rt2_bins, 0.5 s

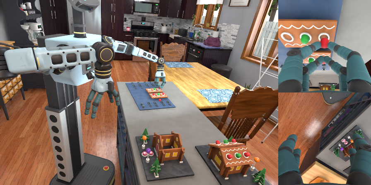R 331 -289 290, 0 0 -100, 36 93 0, 112, tips 19 -66 131, 19 66 131, -19 66 131, -19 -66 131. L 450 554 67, 18 -29 -94, 85 53 -1, 12, tips 18 13 130, 19 -15 131, -19 -7 130, -19 4 130. Base. Camera 611 -831 653, -22 87 -43, 96 28 8

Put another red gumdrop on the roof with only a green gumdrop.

0 128 128 128 128 128 128 0 128 128 128 128 128 128 128 128 128 128 128 128 127 127 123 128 131 126 254 128 128 128 128 128 128 128 128 128 128 128 128 128 128 128
